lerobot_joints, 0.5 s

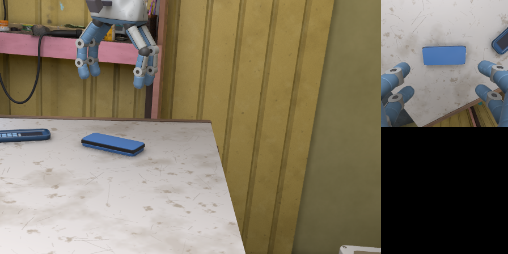R joints 43 30 89 0 60 -23, 730 -406 141, 1 -1 -100, 94 -34 1, 89, tips 18 -53 147, 18 52 147, -18 52 147, -18 -53 147. Torso joints 388. Camera 603 391 288, -2 -96 -28, -100 -1 9
{"j1.pos": 42.8, "j2.pos": 30.3, "j3.pos": 89.4, "j4.pos": 0.2, "j5.pos": 59.6, "j6.pos": -23.2, "grip.pos": 71, "thumb_x.pos": 18.4, "thumb_y.pos": -53.1, "thumb_z.pos": 147.1, "index_x.pos": 18.4, "index_y.pos": 52.3, "index_z.pos": 146.7, "middle_x.pos": -18.4, "middle_y.pos": 52.2, "middle_z.pos": 146.8, "ring_x.pos": -18.4, "ring_y.pos": -52.5, "ring_z.pos": 146.8, "t1.pos": 387.8}

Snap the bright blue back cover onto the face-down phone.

{"j1.pos": 42.8, "j2.pos": 30.0, "j3.pos": 88.8, "j4.pos": 0.2, "j5.pos": 60.6, "j6.pos": -23.2, "grip.pos": 71, "thumb_x.pos": 18.4, "thumb_y.pos": -52.7, "thumb_z.pos": 147.1, "index_x.pos": 18.4, "index_y.pos": 52.9, "index_z.pos": 146.7, "middle_x.pos": -18.4, "middle_y.pos": 52.0, "middle_z.pos": 146.8, "ring_x.pos": -18.4, "ring_y.pos": -52.2, "ring_z.pos": 146.7, "t1.pos": 387.8}
